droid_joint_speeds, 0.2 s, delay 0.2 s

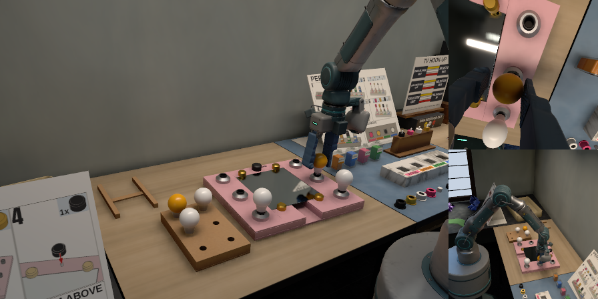R joints 12 33 109 1 38 164, 541 -103 81, 0 1 -100, 6 -100 -1, 54. Torso joints 114. Base. Camera -196 572 514, 83 -40 -39, -42 -91 4

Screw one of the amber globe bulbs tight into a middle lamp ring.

[-0.07, 0.07, -0.14, -0.01, 0.08, -2.12, 0.40, 0.000, 0.000, 0.000, 0.00]
